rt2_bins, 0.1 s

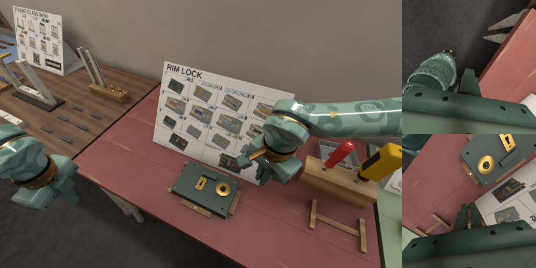R 409 -164 115, 0 -1 -100, 80 61 0, 8. L 358 332 98, 0 0 -100, 98 -21 0, 0. Base. Head 0 48. Camera 164 0 565, 67 0 -74, 0 -100 0

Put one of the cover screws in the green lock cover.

0 120 144 122 128 128 147 255 128 128 128 128 128 128 255 128 128 128 128 128
